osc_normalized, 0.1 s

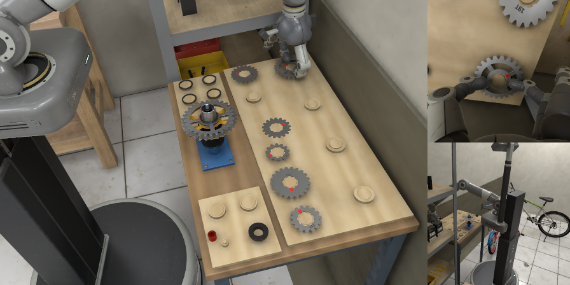R 662 317 822, 0 0 -100, -30 95 0, 40, tips 0 -33 158, 30 118 163, 0 30 160, -30 118 163. Base. Camera 508 -669 1567, -8 68 -73, 99 0 -11

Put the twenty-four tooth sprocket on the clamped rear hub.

[0.001, 0.001, 0.036, 0.000, 0.000, 0.000, 0.67, 0.000, 0.000, 0.000, 0.000, -0.012, 0.009, 0.000, 0.000, 0.000, 0.000, -0.012, 0.010, 0.000, 0.000, 0.000]
